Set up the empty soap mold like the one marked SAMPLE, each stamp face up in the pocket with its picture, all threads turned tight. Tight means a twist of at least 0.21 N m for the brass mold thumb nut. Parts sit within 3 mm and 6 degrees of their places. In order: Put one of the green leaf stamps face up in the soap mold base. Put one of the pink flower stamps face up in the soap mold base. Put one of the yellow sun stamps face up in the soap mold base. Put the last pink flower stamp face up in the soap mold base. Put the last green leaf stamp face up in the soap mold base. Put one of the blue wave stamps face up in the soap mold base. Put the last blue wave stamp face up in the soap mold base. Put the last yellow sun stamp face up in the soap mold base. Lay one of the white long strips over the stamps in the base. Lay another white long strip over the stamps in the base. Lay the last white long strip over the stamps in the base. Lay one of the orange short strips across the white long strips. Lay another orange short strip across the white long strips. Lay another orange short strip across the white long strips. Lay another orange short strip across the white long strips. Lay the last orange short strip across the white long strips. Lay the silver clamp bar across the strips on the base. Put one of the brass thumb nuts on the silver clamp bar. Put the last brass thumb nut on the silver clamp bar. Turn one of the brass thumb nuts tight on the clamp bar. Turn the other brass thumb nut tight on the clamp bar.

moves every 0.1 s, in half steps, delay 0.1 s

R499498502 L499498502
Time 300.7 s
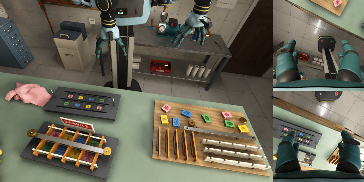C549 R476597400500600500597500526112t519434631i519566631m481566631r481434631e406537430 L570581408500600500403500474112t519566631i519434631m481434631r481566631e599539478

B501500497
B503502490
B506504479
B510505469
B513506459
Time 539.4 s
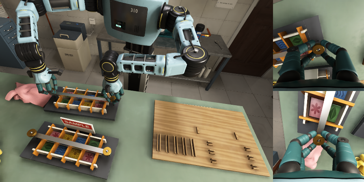C549 R403636369500600500513500401009t519488631i519513631m481515631r481487631e383562441 L481636360500600499593500462011t519512631i519485631m481486631r481514631e557572357

R500500502500508500500t500503498i500495498m500493498r500505498e503494495 L500500502502508501500t500501499i500504500
R500500502500520500500t500506497i500490496m500488496r500510496 L500500502500520500500i500502500
R500500502500560500500i500491496r500509496 L502500501500560500500t500495499i500503498m500507498r500493498
R502498501500604500500 L502498501500604500500t500491498i500508497m500512496r500488496
R502498501500638500500i500492496m500490496r500509496 L502498501500638500500t500491497i500510495m500513495r500486494
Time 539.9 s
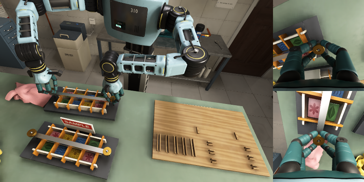C549 R403636369500600500501500400002t519492630i519510630m481512631r481489631e383561441 L481636360500600500588500452007t519511631i519488631m481486631r481514632e557572357

R502498501500652500500t500505498i500491496m500489495r500510496 L500498502500652500500t500493497i500511495m500513495r500487494e498488499
R501498504500658502500t500506497i500490495m500488494r500511495 L501498504500658500500m500512495
R501498504500660502500m500488495e503492495 L501498504500660500500
R501498504500662500500 L503498503500662500500
R501498504500662500500t499505498 L502498501498662500500
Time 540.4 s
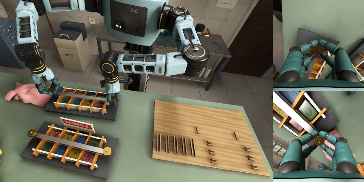C549 R403636369500600500417500445001t520492630i519509630m481511630r481490630e383561441 L481636360500600500507500400001t520507630i519490630m481490630r481510630e557571357

R501498504500662500500 L503498503498660500500
R503498503500660500500 L503498503500660500500
R503498503500660502500e503494495 L503498503500660500500e496488499
R503498503500660502500 L502498501500662500500
R503498503500662502500 L502498501500662500500
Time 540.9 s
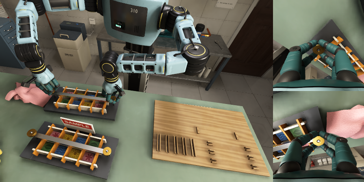C549 R403636369500600500413500549001t519492630i519509630m481511630r481490630e383561441 L481636360500600500414500448001t520507630i519490630m481490630r481510630e557569357

R503498503500662500500 L502498501500662500500
R503498503500662500500 L503498503500660500500
R503496503500660500500e503494495 L503498503500660500500
R503496503500660502500 L503498503500660500500
R503496503500660502500 L503498503500662500500
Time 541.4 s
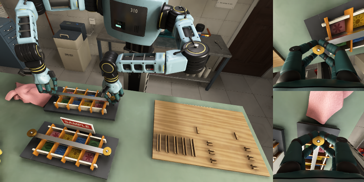C549 R403636369501600500505500600000t519492630i519509629m481511630r481490630e383560441 L481636360500600500415500553001t520507630i519490630m481490630r481510630e557568357

R503498503500660500500 L503498503500662500500e496488499
R503498503500662500500e503494495 L503498503500660500500
R503498503500662500500 L502498501500660500500
R503498503500662500500 L502498501500660500500
R503498503500660500500 L502498501500662500500
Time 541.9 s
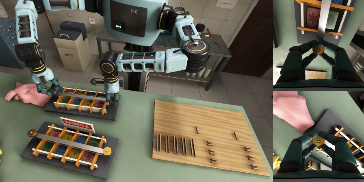C549 R403636369500600500591500541000t519492630i519509629m481511630r481490630e384559441 L481636360500600499509501600001t520507630i519490630m481490630r481510630e556565357

R503498503500660500500 L502498501500662500500
R503498503502660500500e504494493 L502498501500660500500
R502498501500654500500 L502498501500652500500
R502496501500612500500 L502498501500612500500
R503496503500566500500
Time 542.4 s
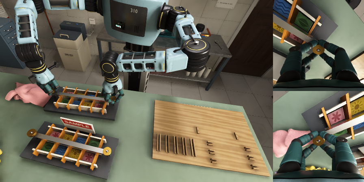C549 R403637369500600500579500438000t519492630i519509629m481511630r481490630e384558440 L481636360499600500593501538001t520507630i519490630m481490630r481510630e556565357

L503498503500528498500
hold
hold
L503498503500500500500
hold
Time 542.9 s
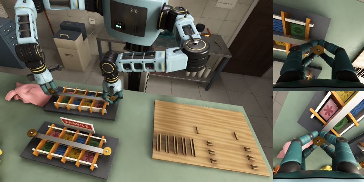C549 R403637369500600500558500418000t519492630i519509630m481511630r481490630e384557440 L481636360500600500599500510001t520507630i519490630m481490630r481510630e556565357

hold
hold
L503496503
L503496505
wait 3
R503498503500498500500t499504498i500493497m500491496r500509496 L503496505500498500500t499496498i500508496m500509496r500491496
R503498503500496500500t499498499i500499499m500498498r500502498 L503496503500496500500t499502500i500502499m500502499r500498499
R503498503500490500500t499491501i500507501m500505500r500494500 L503496503500490500500t499509501i500494500m500494500r500506500
R503496503500478500500t499489502i500509502m500508501r500492501 L503496503500480500500t499511502i500492501m500491501r500509501
R502496501500440500500t500490501i500510501m500508501r500491501 L503498503500440500500t499511501i500491501m500491501r500509501
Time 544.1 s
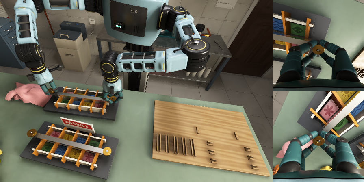C549 R403637369500600500559500420005t519489630i519511630m481512630r481488630e384557440 L481636360500600500599500512006t519510630i519488630m481488631r481512630e556565357

R502498501500398500500t500495501m500507501 L501498504500398500500t499506501i500494501m500493501
R500500502500364500500t500499500i500503500m500503500r500498500 L500500502500364500500t500502500i500498500m500497500r500502500
R500500500500348500500m500501500e501502498 L500500500499348502500m500500499
R500500502500342500500i500499500m500499500r500501500 L502500500499342502500t500499500m500501500
R502498501500340500500 L502498501498340500500m500501500e500502500
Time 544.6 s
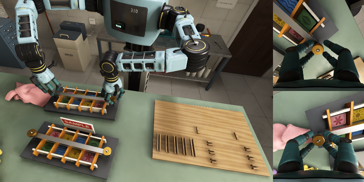C549 R403636369500600500596500473023t518480631i519520631m481520631r481480631e384558440 L481636360500600500571500570023t519520631i519481631m481480631r481519631e556566357

R502498501500338500500 L502498501500340500500
R502498501500338500500 L502498501500340500500
R502500501500338500500 L502500501500340502500
R502498501500340500500 L502500501498340500500
R502498501500340500500e500502500 L502500501498340500500e500504500
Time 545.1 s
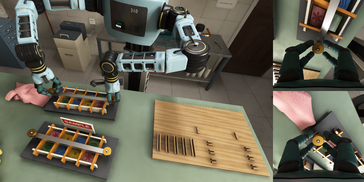C549 R403636369500600501568499573022t518481631i519519631m481519631r481481631e384559440 L481636360500600500470500595022t518519631i519481631m481481631r481519631e556567357

R503498503500340500500 L502498501498340500500
R500498502500340498500 L500498502500340500500
R500498502500340498500 L500498502500340502500
R500498502498340499500 L502500501500340500500
R502498501498338500500e501498498 L502500501500340500500
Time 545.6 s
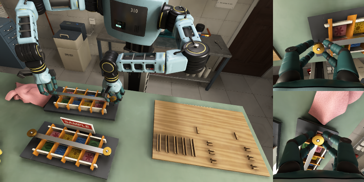C549 R403636369500600501466499594022t518481631i519519631m481519631r481481631e384560440 L481636360500600500401500517022t518519631i519481631m481481631r481519631e557568357

R502500501498338500500 L502500501500340500500e500502500
R502498501500338500500 L500498502498340500500
R502498501500340500500 L502498501498340500500
R500498502500340500500 L500498502500340500500
R500498502500340500500 L500500502500340500500
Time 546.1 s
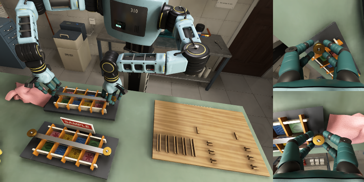C549 R403636369500600500401500511022t518481631i519519631m481519631r481481631e384560441 L481636360500600500440499420022t518519631i519481631m481481631r481519631e557569357

R500498502500340500500 L502500501500340500500
R502500501500340500500 L503500503500340500500
R502500501500340500500e501502498 L502498501500340500500
R502498501500340500500 L502500501500340502500
R502498501500346500500 L502500501500346502500e498504500
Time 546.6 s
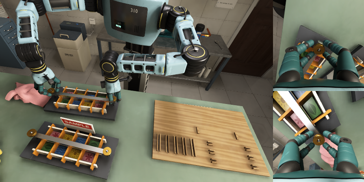C549 R403636369500600500444500417022t518481631i519519631m481519631r481481631e383561441 L481636360500600500544500410022t518519631i519481631m481481631r481519631e557571357

R502498501500388500500 L502500501500388500500
R500498502500436500500 L502498501500436500500
L500498502
hold
hold
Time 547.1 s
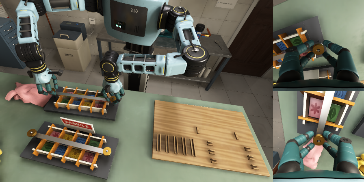C549 R403636369500600500512500401022t518481631i519519631m481519631r481481631e383562441 L481636360500600500592500460022t518519631i519481631m481481631r481519631e557572357

hold
R502500501500500500500
hold
hold
hold
L502500500
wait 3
Rt500505500i500496500m500495500r500504500 Lt500494500i500504500m500505500r500495500
L500498502
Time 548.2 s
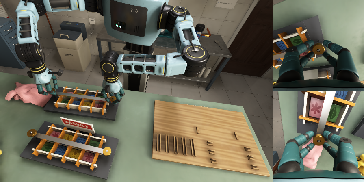C549 R403636369500600500513500401022t518481631i519519631m481519631r481481631e383562441 L481636360500600500592500460022t518519631i519481631m481481631r481519631e557572357

R502498501500502500500t500505500i500496500m500495500r500504500 Lt500494500i500504500m500505500
R502498501500504500500t500505500i500496500m500495500r500504500 L500498502500504500500t500494500i500504500m500505500r500495500
R502498501500508500500t500505500i500496500m500497500r500504500 L500500502500508500500t500494500i500504500m500505500r500495500
R502498501500520500500t500505500i500496500m500500499r500504500 L502500501500520500500t500494500i500504501m500501500r500501500
R500498502500560500500t500506500i500496500m500500499r500499500 L500500502500560500500t500493499i500504500
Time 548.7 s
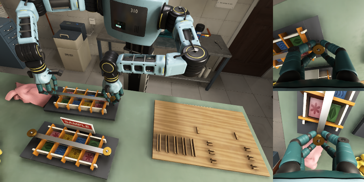C549 R403636369500600500511500401009t518488631i519513631m481514632r481486631e383562441 L481636360500600500591500459008t519511632i519486631m481486632r481514631e557572357

R500498502500604500500t500506500i500495500r500499500e503492495 L500500502500604500500i500505500
R500498502500636500500t500502499i500498499m500496499r500503499 L500500502500636500500t500496498i500502499m500504499r500497499
R500500500500652500500t500504497i500494497m500491497r500510497 L500500500500652500500t500495497i500506497m500509497r500491497
R500500500500658500500t500507496i500489495m500486495r500515495 L500500500500658500500t499493496i500510495m500514495r500485495
R500500502500660500500t500509495i500489494m500486494r500514494 L500498500500660500500t499493496i500512495m500514494r500485494
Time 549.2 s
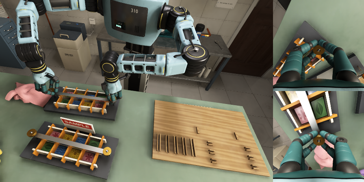C549 R403636369500600500448500415003t519491632i519511631m481514631r481487631e384561441 L481636360500600500547500412000t519505631i519490631m481487631r481515631e557571357

R500498502500662500500t500508496i500490495m500487495 L500498500500660500500i500511495m500513494
R501498504500662500500e501494498 L500498502500660500500
R501498504500662500500 L499498502498660500500
R501498504500660500500r500512495 L499496502498660500500
R501498504500660502500 L499496502498660500500
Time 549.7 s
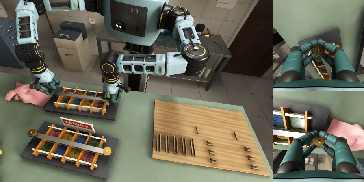C549 R403637369500600500400500508000t520494629i519509630m481512630r481489631e384561441 L481637360500600500444500417000t520504630i519492630m481489631r481512630e557570357

R501498504500660502500 L499496504500662500500
R503498505500660502500 L499498504500662500500e498486499
R503498505500662500500e503492495 L499498504500662500500
R503498505498662500500 L499496504500660500500
R503498503500662500500 L501496504500660500500
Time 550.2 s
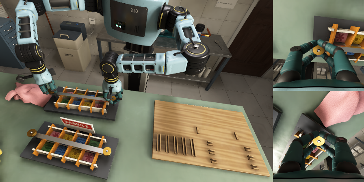C549 R403637369500600500461500592000t520495629i519509630m481512630r481489631e384560441 L481637360500600500401500513000t520504629i519491630m481489631r481512630e556568357

R503498503500660500500 L501496504500660500500
R503498503500660500500 L501498504500660502500
R503498503500660502500 L501498504500660500500
R503498503500660502500e504492493 L501498504500660500500
R502498501500660500500 L503498503500660500500
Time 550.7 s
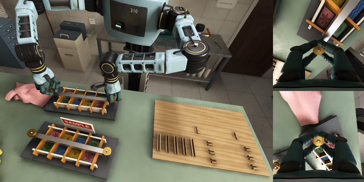C549 R403637369500600500565500576000t520495629i519508630m481511630r481489631e383560441 L481637360500600500466500594000t520504629i519491630m481489631r481512630e556567357

R502498501500662500500 L503498503500660500500
R502498501500662500500 L503498503500660500500
R502498501502662500500 L503498503500660500500
R502498501500660500500 L503496503500662500500e494488499
R502498501500652500500e503496495 L502496501500654498500
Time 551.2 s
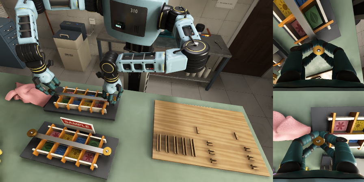C549 R403637369500600500597500477000t520495629i519508630m481511630r481489631e384558440 L481637360499600499568501573000t520504629i519491630m481489631r481512630e556566357

R502498501500612500500 L502496501500612498500
L502498501500564500500
R502498501500528500500
Lt499495498i500508496m500510495r500490496
Lt499497499i500506497m500508497r500492497
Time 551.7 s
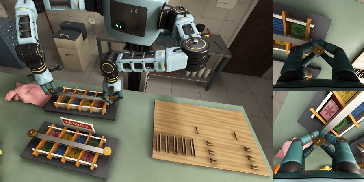C549 R403637369500600500559500419000t520495629i519508630m481511630r481489631e384558440 L481637360499600500599501511000t520504630i519492630m481489631r481512630e556564357

hold
hold
R502498501500498500500t499503499i500492497m500491496r500510496 L502496501500498500500t499498499i500505498m500507497r500493497
R502498501500494500500t499496500i500500499m500497498r500503498 L502498501500496500500t499505500i500499500m500501499r500498499
R500498502500490500500t499489501i500508501m500505500r500495500 L502498501500490500500t499512501i500492501m500494500r500504500
R500498502500478500500t499487502i500510502m500507501r500493501 L502498501500480500500t499514501i500490501m500492500r500506500
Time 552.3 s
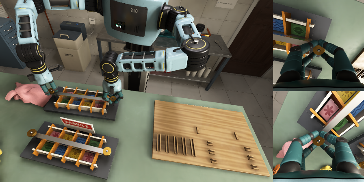C549 R403637369500600500559500419000t520493629i519509630m481512630r481487631e384558440 L481637360499600500599501512000t520506630i519491630m481488631r481513631e556564357

R500498502500440500500t499488502i500511501m500508501r500493500 L502498501500440500500t499513501i500490501m500492500r500506500
R502498501500398500500i500508501 L502498501500398500500m500495500r500505500
R502498501500364500500t500498500i500503500m500502500r500498500e501500498 L502498501500364500500t499502500i500498500m500499500r500502500
R502498501500348500500t500501500 L502500501500348500500t500499500
R502498501500342500500i500499500 L502500501500342500500
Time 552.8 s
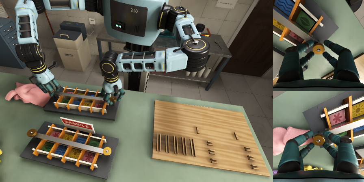C549 R403637369500600500593500463024t519480631i519520631m481520631r481480631e384558440 L481636360500600500578500562024t519521631i519480631m481480631r481520631e556565357

R502498501500340500500 L502500501500340502500t500499500
R502498501500340500500 L502498501500340502500
R502498501500338500500 L502498501500340500500
R502498501500338500500e501500498 L502498501500340500500
R502498501500338500500 L502500501500340500500
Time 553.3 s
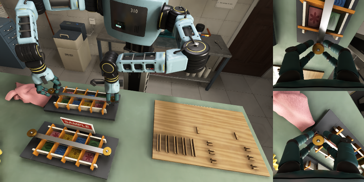C549 R403637369500600500576500566022t519481631i519520631m481519631r481481631e384559440 L481636360500600500481500598022t519519631i519480631m481481631r481520631e556567357

R500500502500340500500 L500500502498340500500
R502498501498340500500 L500500502498340500500e500504500
R501498504498340500500 L500498502500340500500
R501498504498340500500 L502498501500340500500
R500498502500340500500e501502498 L502498501500340500500
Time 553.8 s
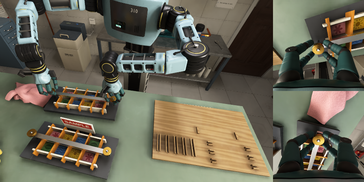C549 R403637369500600500476500597022t519481631i519519631m481519631r481481631e384560440 L481636360500600500404500528022t519519631i519480631m481481631r481520631e556568357

R502498501500340500500 L502500501500340500500
R502498501500338500500 L502500501500340500500
R502498501498338500500 L502500501500340500500e498504500
R502500501498338500500 L500498502500340500500
R500500502500340500500 L500498502500340500500
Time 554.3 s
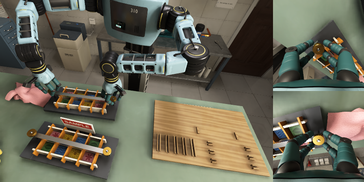C549 R403637369500600500402500522022t519481631i519519631m481519631r481481631e384561441 L481636360500600500432500427022t519519631i519480631m481481631r481520631e557570357

R500500502500340500500e501502498 L500498502500340500500
R500498502500340500500 L502500501500340500500
R502498501500340500500 L502500501500340500500
R502498501500340500500 L502500501500340500500
R502498501500340500500e501502498 L502500501500340500500
